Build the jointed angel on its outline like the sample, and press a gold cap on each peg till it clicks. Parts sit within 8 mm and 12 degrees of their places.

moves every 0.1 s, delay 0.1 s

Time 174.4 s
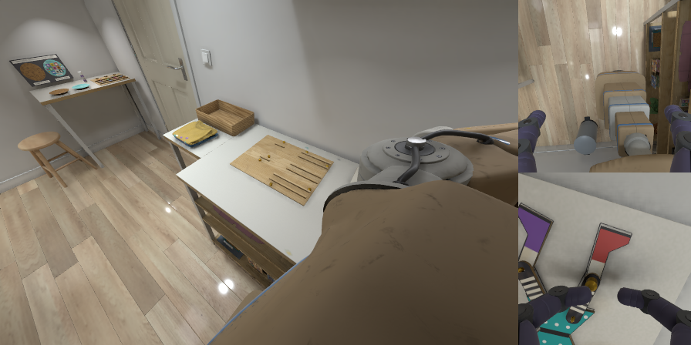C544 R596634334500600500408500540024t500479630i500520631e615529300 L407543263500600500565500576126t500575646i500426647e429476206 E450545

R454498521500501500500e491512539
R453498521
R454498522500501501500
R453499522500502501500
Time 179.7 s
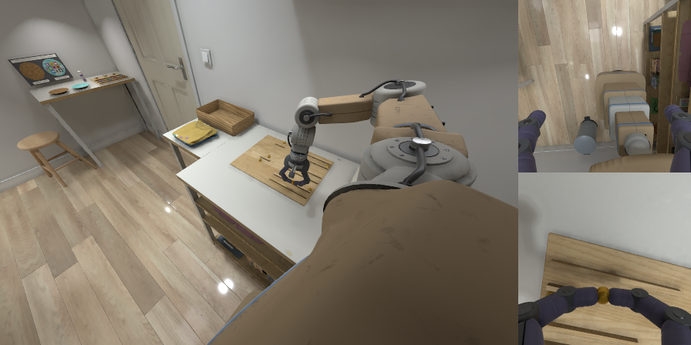C544 R541634366499600501409499542007t500487629i500510630e585542345 L407543263500600500565500576126t500575646i500426647e429476205 E450545

R554499481499496500500
R553498481500496499500e537491467
R553498481500495499500e534493464
R552499481499495500500
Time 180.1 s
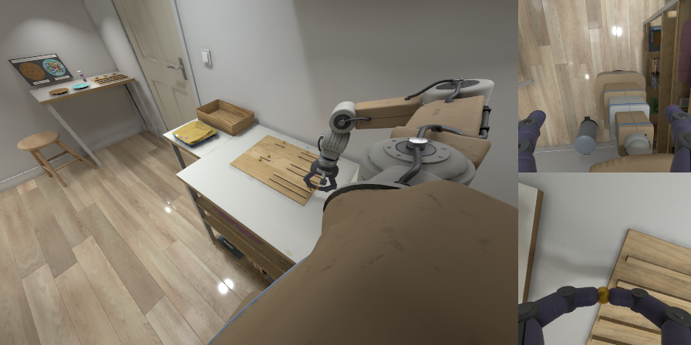C544 R564634358500600500407500536007t500487629i500510630e601538330 L407543263500600500565500576126t500575646i500426647e429476205 E450545

R553499481499496500500
R552498481500496499500
R552498481500496499500e519491462
R552499481500496500500
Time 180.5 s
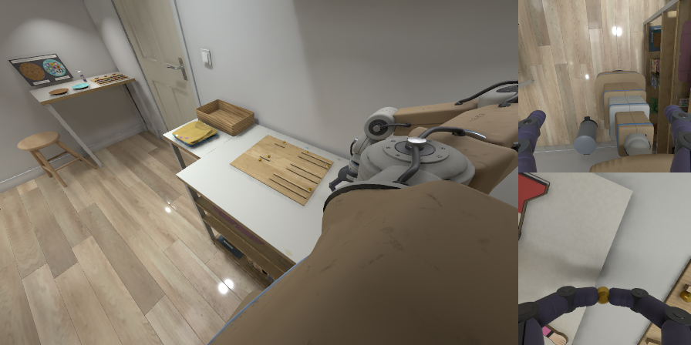C544 R586634350500600500405500530007t500487629i500510630e611533313 L407543263500600500565500576126t500575646i500426647e429476206 E450545

R553499481500496500500
R551499482500496499500
R547500484500496499500
R536504487
